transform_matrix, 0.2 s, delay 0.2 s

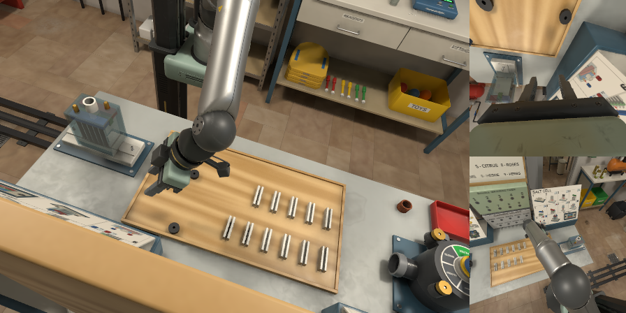R 96 -596 163, -52 -17 -84, 30 -95 0, 44. Base. Camera 296 -895 757, -7 59 -81, 95 28 13
matrix: 0.797 0.302 -0.523 0.096 0.252 -0.953 -0.165 -0.596 -0.549 0.000 -0.836 0.163; gripper: 0.044
base: 0.000 0.000 0.000

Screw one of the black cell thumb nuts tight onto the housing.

matrix: 0.478 0.788 -0.389 0.133 0.610 -0.616 -0.498 -0.616 -0.632 0.001 -0.775 0.134
